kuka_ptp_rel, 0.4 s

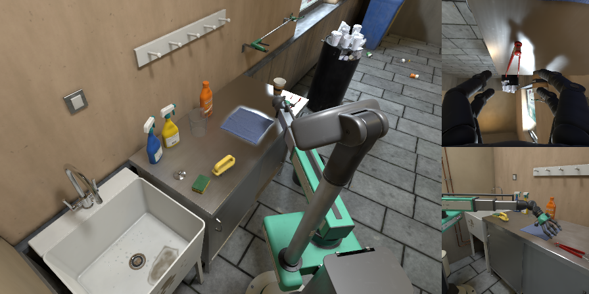R joints 3 118 130 -36 -50 -42, 930 -151 450, 62 -48 -62, 61 79 0, 79, tips 18 -48 147, 18 47 147, -18 48 147, -18 -48 146. Torso joints 823. Camera -379 512 1472, 69 -13 -71, -16 -99 3

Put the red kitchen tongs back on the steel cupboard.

PTP_REL {A1 -1.45, A2 -12.2, A3 -12.2, A4 -6.13, A5 2.10, A6 4.89}
GRIP(79.4)
